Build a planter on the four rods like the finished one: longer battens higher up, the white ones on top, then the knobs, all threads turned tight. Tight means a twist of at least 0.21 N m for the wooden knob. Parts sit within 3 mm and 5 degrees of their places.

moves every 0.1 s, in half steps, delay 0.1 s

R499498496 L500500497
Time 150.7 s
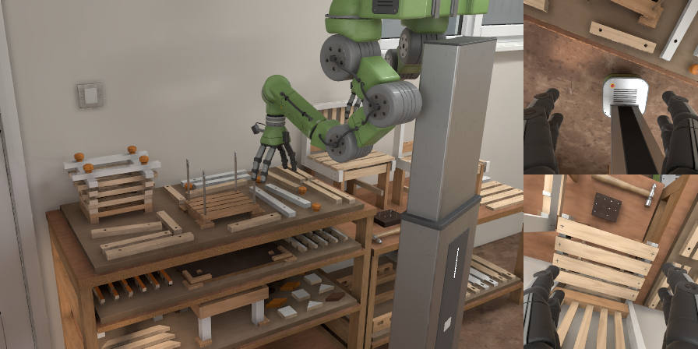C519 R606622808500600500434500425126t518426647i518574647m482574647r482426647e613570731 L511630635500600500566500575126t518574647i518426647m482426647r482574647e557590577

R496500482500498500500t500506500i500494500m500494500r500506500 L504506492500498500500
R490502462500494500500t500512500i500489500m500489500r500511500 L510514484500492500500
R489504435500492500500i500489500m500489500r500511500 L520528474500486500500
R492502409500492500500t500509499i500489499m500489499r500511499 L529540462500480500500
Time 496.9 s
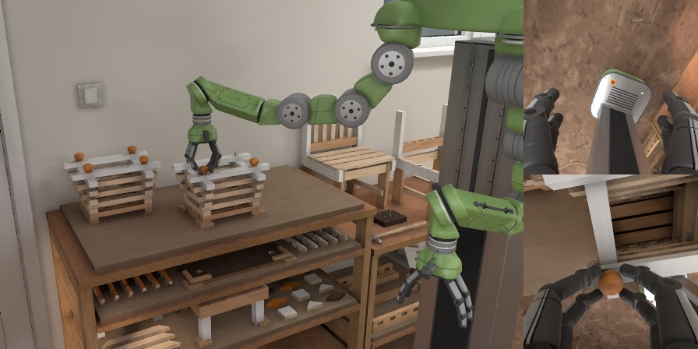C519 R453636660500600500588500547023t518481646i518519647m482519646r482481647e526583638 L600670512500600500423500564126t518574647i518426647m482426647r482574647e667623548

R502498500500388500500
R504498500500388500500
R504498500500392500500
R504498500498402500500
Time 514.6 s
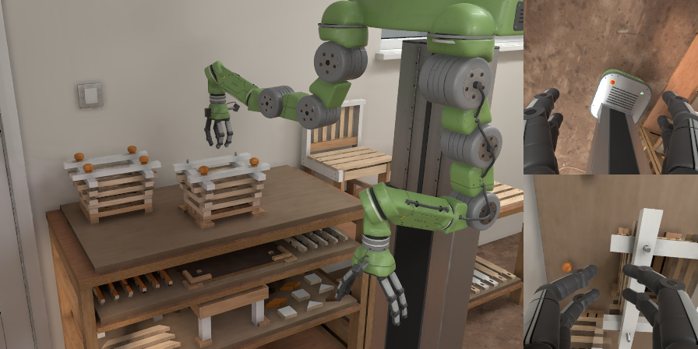C519 R457631720500600500560500420030t518477647i518523647m482523647r482477647e509581665 L560670514500600500423500564126t518574647i518426647m482426647r482574647e627623549

B552466499
B549468500
B544472500
B537476500
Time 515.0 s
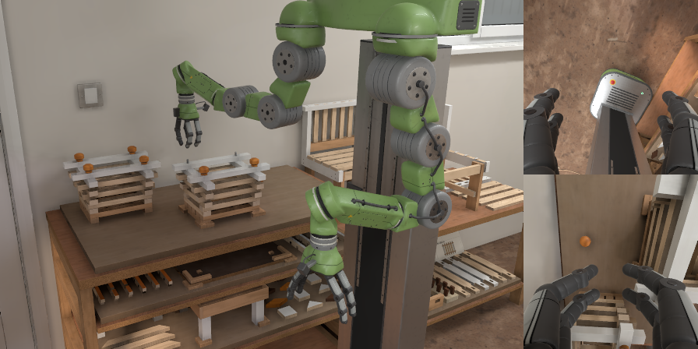C519 R429631722501600500560499420030t518477647i518523647m482523647r482477647e482581667 L532670516500600500423500564126t518574647i518426647m482426647r482574647e599623551

B528481499
B520487499
B510493500
hold
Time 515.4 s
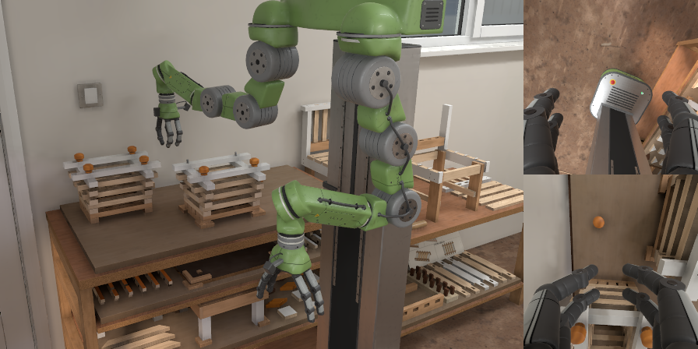C519 R415631723501600500560499420030t518477647i518523647m482523647r482477647e467581668 L517670517500600500423500564126t518574647i518426647m482426647r482574647e584623552

hold
hold
hold
hold
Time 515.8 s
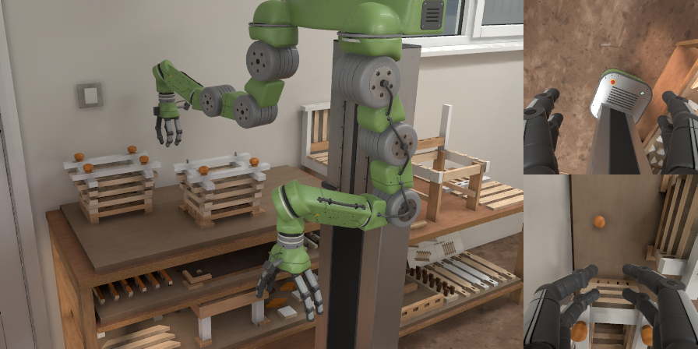C519 R415630723500600500559500420030t518477647i518523647m482523647r482477647e466581668 L517670517500600500423500564126t518574647i518426647m482426647r482574647e583623552

hold
hold
hold
hold
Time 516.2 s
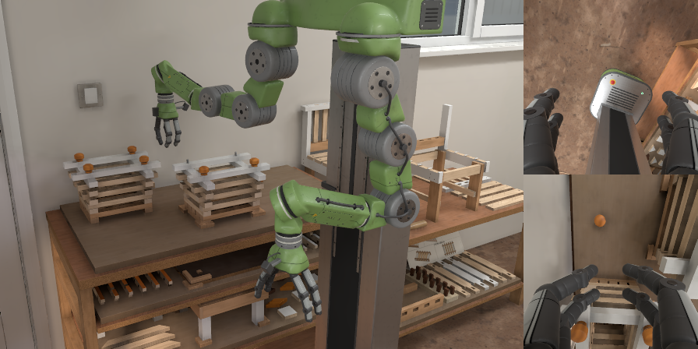C519 R413631723501600500560499420030t518477647i518523647m482523647r482477647e466581668 L516670517500600500423500564126t518574647i518426647m482426647r482574647e583623552

R508506504500492500500
R510518510500484500500
R515530515500476500500
R519538519500468500500
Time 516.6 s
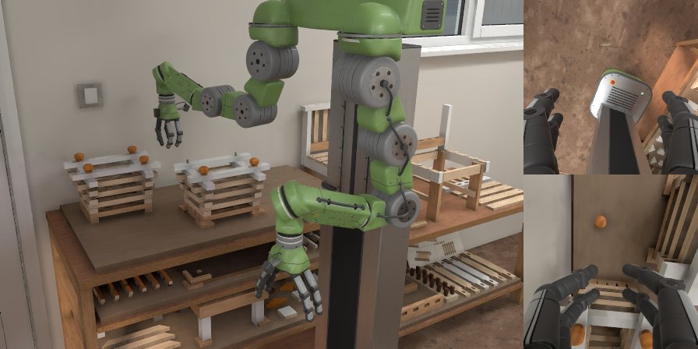C519 R415633724501600500564499423030t518477647i518523647m482523647r482477647e466582668 L516670517500600500423500564126t518574647i518426647m482426647r482574647e583623552

R521542523500464500500
R521542523500464502500
R521540523502466502500
R521540521502466502500
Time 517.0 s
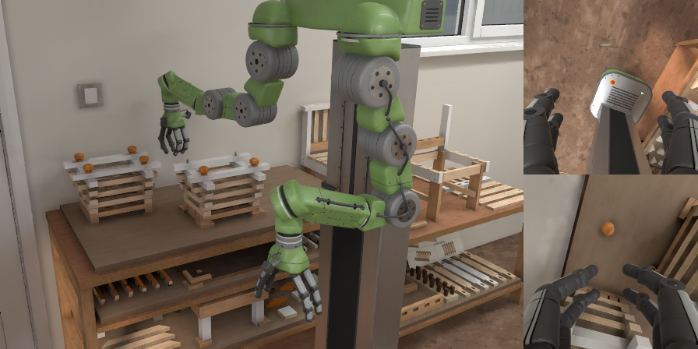C519 R418642729501600499581499442030t518477647i518523647m482523647r482477647e468584671 L516670517500600500423500564126t518574647i518426647m482426647r482574647e583623552

R523542521500464500500
R523542521500464500500
R519542521502464502500
R519540523502466502500
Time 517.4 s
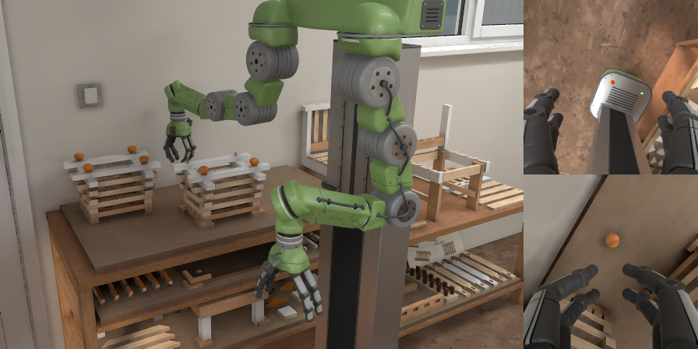C519 R422650733501600499593499462030t518477647i518523647m482523647r482477647e469587673 L516670517500600500423500564126t518574647i518426647m482426647r482574647e583623552

R521540521500466500500
R521538521500466500500
R517532517502472500500
R512522509502480502500
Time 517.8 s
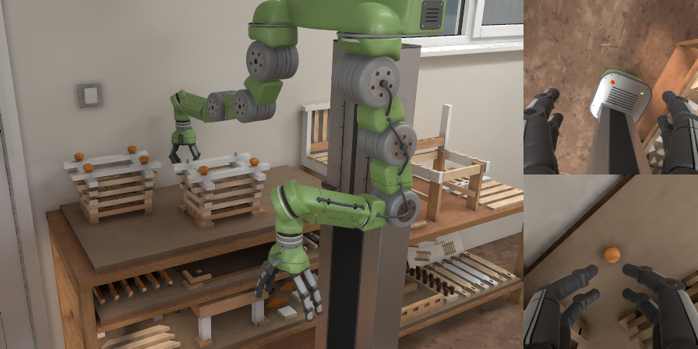C519 R426660739501600499599499488030t518477647i518523647m482523647r482477647e470587677 L516670517500600500423500564126t518574647i518426647m482426647r482574647e583623552

R506510504
R504502500500498500500
hold
hold
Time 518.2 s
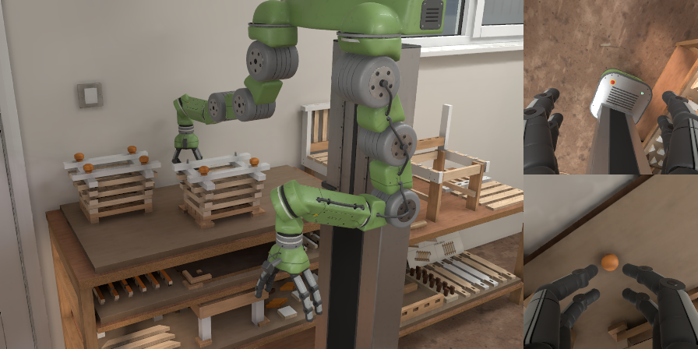C519 R428664741500600500600500500030t518477647i518523647m482523647r482477647e471588678 L516670517500600500423500564126t518574647i518426647m482426647r482574647e583623552

R502520500
R502544504
R502558504
R500560506
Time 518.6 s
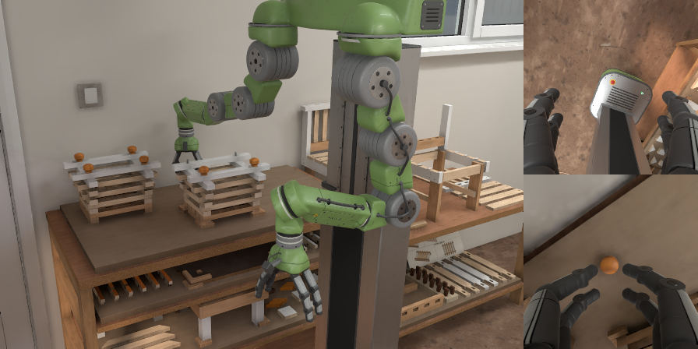C519 R428669741500600500600500500030t518477647i518523647m482523647r482477647e470588679 L516670517500600500423500564126t518574647i518426647m482426647r482574647e583623552

R502550502
R502532500
R502514498
hold
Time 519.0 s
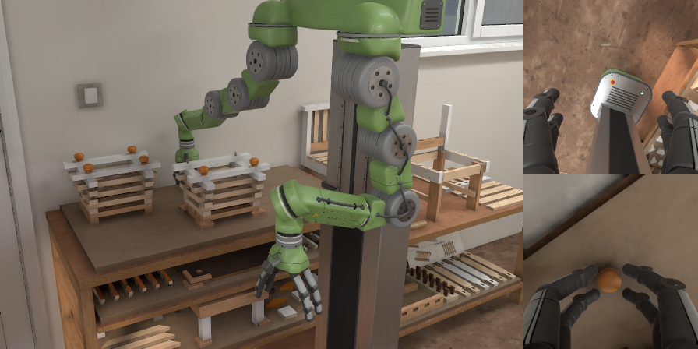C519 R428680742501600499600499500030t518477647i518523647m482523647r482477647e468587683 L516670517500600500423500564126t518574647i518426647m482426647r482574647e583623552

hold
hold
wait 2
Rt500506500i500495500m500495500r500506500
hold
